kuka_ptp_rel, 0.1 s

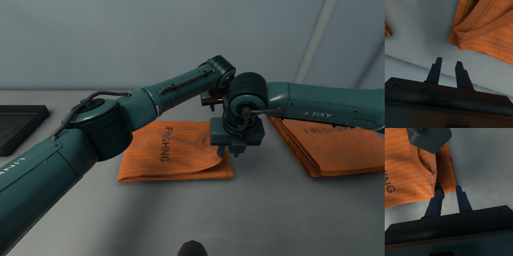R joints 88 34 -89 112 -106 87 -102, 454 -95 895, 25 0 -97, 0 -100 0, 30. L joints 82 -11 -79 40 55 -67 56, 666 -91 895, 52 -12 -84, -1 99 -14, 30. Torso joints 326. Base. Head 0 40. Camera 114 0 1264, 77 0 -64, 0 -100 0

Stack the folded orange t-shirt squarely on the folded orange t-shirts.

R: PTP_REL {A1 0.21, A2 0.01, A3 0.20, A4 -0.03, A5 0.29, A6 0.22, A7 -0.09}
L: PTP_REL {A1 0.10, A2 0.28, A3 0.05, A4 0.72, A5 -0.05, A6 -0.39, A7 0.32}
